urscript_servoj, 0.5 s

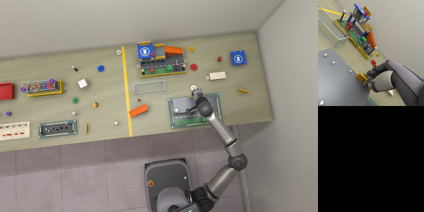R joints 125 46 61 80 -88 -58 39, 628 -218 103, 5 3 -100, 100 -7 5, 1, tips 12 33 105, 20 46 106, 5 47 105, -9 36 48. Torso joints 550. Base. Camera 405 18 1319, 16 -2 -99, -15 -99 0
servoj([2.1790, 0.8047, 1.0694, 1.3941, -1.5439, -1.0155, 0.6731])
rq_move(251)
set_thumb([0.012, 0.033, 0.105])
set_index([0.020, 0.046, 0.106])
set_middle([0.005, 0.047, 0.105])
set_ring([-0.009, 0.036, 0.048])
set_torso([0.550])
set_base([0.000, 0.000, 0.0000])

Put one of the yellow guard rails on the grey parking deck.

servoj([2.1645, 0.8123, 1.0554, 1.4053, -1.5559, -0.9905, 0.6830])
rq_move(255)
set_thumb([0.017, 0.064, 0.087])
set_index([0.016, 0.029, 0.097])
set_middle([0.004, 0.032, 0.097])
